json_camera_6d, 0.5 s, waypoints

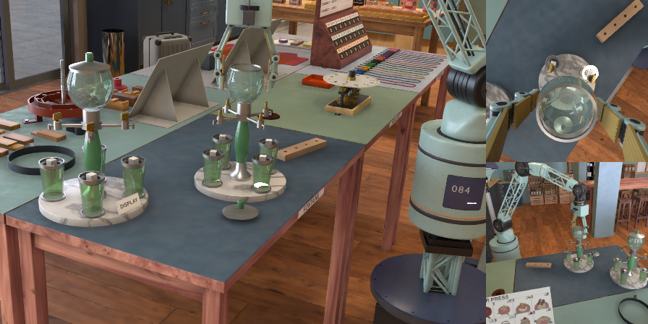R 7 -213 1794, -5 93 36, 100 6 -2, 116. Camera 738, 5 -93 -36
{"arm": {"position": [0.007, -0.213, 1.794], "rotation": [0.042, -0.359, 0.932, 0.998, 0.063, -0.020], "gripper": 0.116}}

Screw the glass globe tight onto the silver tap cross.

{"arm": {"position": [0.007, -0.213, 1.794], "rotation": [-0.702, -0.290, 0.650, 0.710, -0.217, 0.670], "gripper": 0.116}}
